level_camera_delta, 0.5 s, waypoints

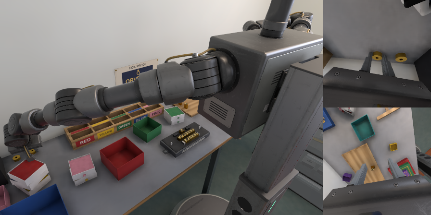R 506 511 1159, 0 100 0, 50 0 -86, 60. L -557 687 642, -23 87 44, -89 0 -46, 27. Base. Camera 703, 2 55 83, 100 -4 0

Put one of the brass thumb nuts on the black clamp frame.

R500500500 L500488500500500500473 B500500500
